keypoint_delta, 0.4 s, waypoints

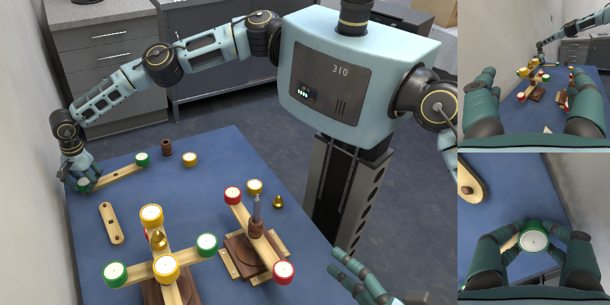R -440 782 777, -1 100 -1, -99 -1 12, 23, tips 20 -19 129, 19 20 130, -19 19 129, -19 -20 129. L 119 476 261, -78 7 62, 62 13 77, 112, tips 19 66 131, 19 -66 131, -19 -66 131, -19 66 131. Base. Camera 808, -1 65 76, 100 1 0

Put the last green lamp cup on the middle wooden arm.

R502516500485500501516500498t498522490i500464480m500466481r500534481 L499500499500501501500501501 B500500500
